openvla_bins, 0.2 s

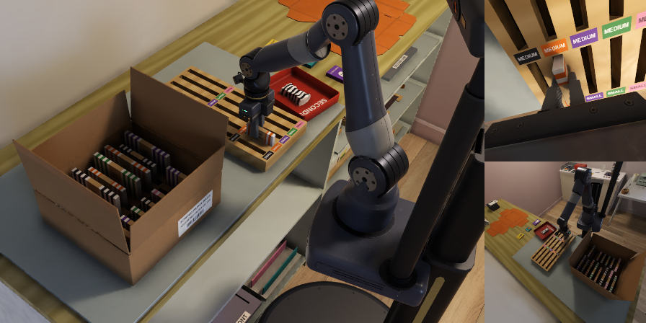R 44 -87 1589, 3 75 66, 58 -55 60, 14. Base. Camera 1121, 6 -71 -70

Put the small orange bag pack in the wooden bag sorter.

128 128 128 128 128 128 68 128 128 128
